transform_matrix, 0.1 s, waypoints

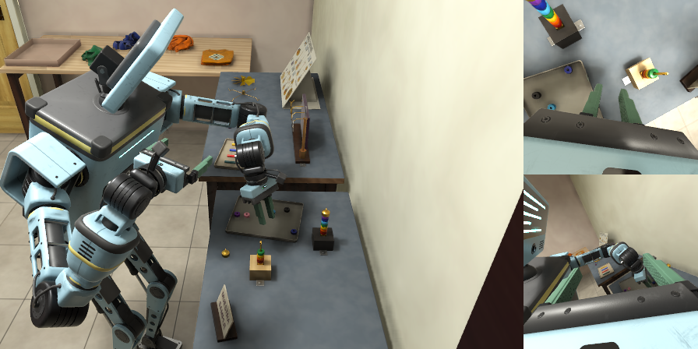R 411 -158 462, 5 100 -7, 99 -5 -14, 110. L 532 69 132, 30 -11 -95, -34 -94 0, 31. Base. Camera 900 -931 1014, -30 77 -56, 93 37 1
right matrix: 0.140 0.989 0.046 0.411 0.062 -0.055 0.997 -0.158 0.988 -0.137 -0.069 0.462; gripper: 0.110
left matrix: 0.890 -0.341 0.302 0.532 -0.322 -0.940 -0.113 0.069 0.322 0.004 -0.947 0.132; gripper: 0.031
base: 0.000 0.000 0.000

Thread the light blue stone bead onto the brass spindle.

right matrix: 0.141 0.989 0.047 0.411 0.063 -0.056 0.996 -0.158 0.988 -0.137 -0.070 0.462
left matrix: 0.920 -0.233 0.314 0.515 -0.219 -0.972 -0.080 0.141 0.324 0.005 -0.946 0.112
base: -0.001 0.000 0.000
